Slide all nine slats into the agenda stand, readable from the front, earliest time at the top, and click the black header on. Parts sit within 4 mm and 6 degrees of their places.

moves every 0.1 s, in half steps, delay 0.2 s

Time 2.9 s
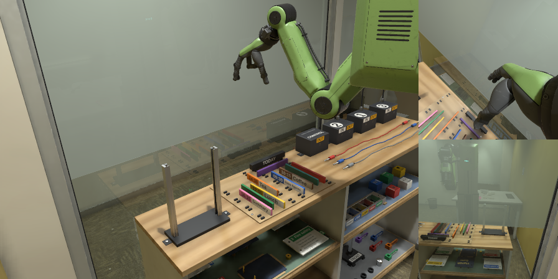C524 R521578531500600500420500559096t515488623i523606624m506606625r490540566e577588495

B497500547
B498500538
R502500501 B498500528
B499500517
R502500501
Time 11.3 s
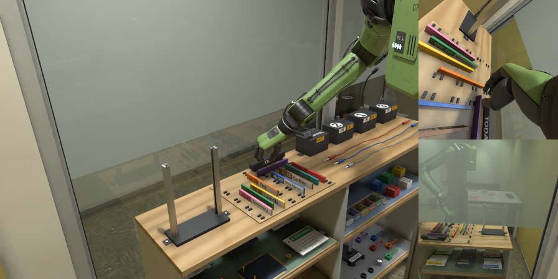C524 R543655541499593536401503490015t515532624i524562625m506562625r490540566e623561532

R510506549506554495500
R511502545506554495500
R516500544507554498500
R518500543507554498500
R519500541509554498500
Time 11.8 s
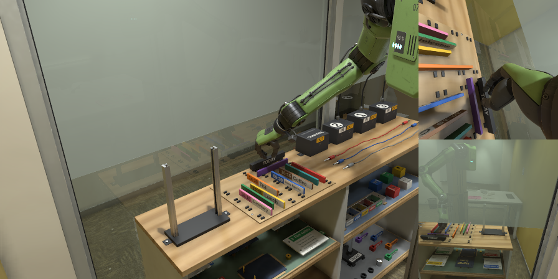C524 R548656554522591534410506543015t515532624i524562625m506562625r490540566e620566530

R521498540509554498500
R524496539511554499500
R525496535511554499500
R528496531511552499500
R529494530513552498500
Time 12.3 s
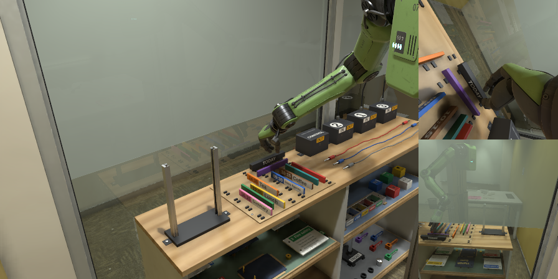C524 R554657563537589528438502578015t515532624i524562625m506562625r490540566e615573526

R529494528513552498500
R530496526513552500500
R530496524515552500500
R531494522515552500500
R532494520517552499500
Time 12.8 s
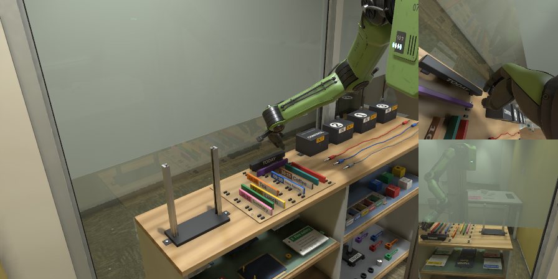C524 R562656569548586517481492598015t515532624i524562625m506562625r490540566e607578523

R532494520517552499500
R530494518517550499500
R528494513515542500500
R522494509513532500500
R515494505508520500500
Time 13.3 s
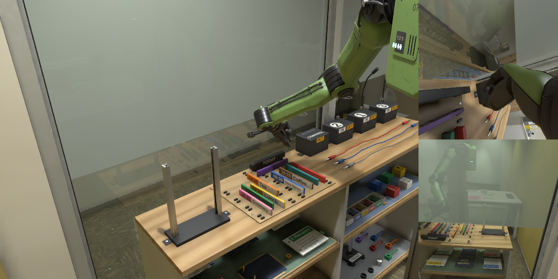C524 R570655574553584506525478594015t515532624i524562625m506562625r490540566e596580520

R508496502504510499500
R504498501
hold
hold
hold
